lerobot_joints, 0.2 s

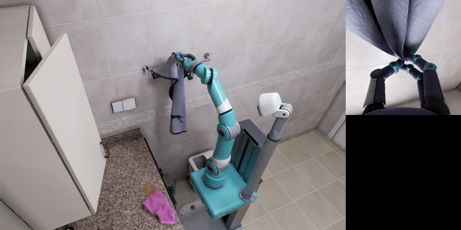R joints 77 -10 56 -13 48 -102, 142 -369 1601, 21 -98 3, 98 21 1, 0, tips 0 -5 118, 10 10 122, -10 -5 117. Torso joints 581. Camera 585 581 2155, -29 -67 -68, -92 39 0
{"j1.pos": 77.1, "j2.pos": -9.6, "j3.pos": 56.4, "j4.pos": -13.4, "j5.pos": 48.4, "j6.pos": -101.8, "grip.pos": 0, "thumb_x.pos": 0.0, "thumb_y.pos": -5.1, "thumb_z.pos": 117.9, "index_x.pos": 9.7, "index_y.pos": 9.6, "index_z.pos": 121.9, "middle_x.pos": -9.7, "middle_y.pos": -4.7, "middle_z.pos": 117.0, "t1.pos": 581.1}

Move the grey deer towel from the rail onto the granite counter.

{"j1.pos": 67.0, "j2.pos": -11.0, "j3.pos": 58.0, "j4.pos": -17.1, "j5.pos": 43.1, "j6.pos": -96.8, "grip.pos": 0, "thumb_x.pos": 0.0, "thumb_y.pos": 17.6, "thumb_z.pos": 101.8, "index_x.pos": 9.7, "index_y.pos": -16.4, "index_z.pos": 107.7, "middle_x.pos": -9.7, "middle_y.pos": -15.4, "middle_z.pos": 110.5, "t1.pos": 581.2}
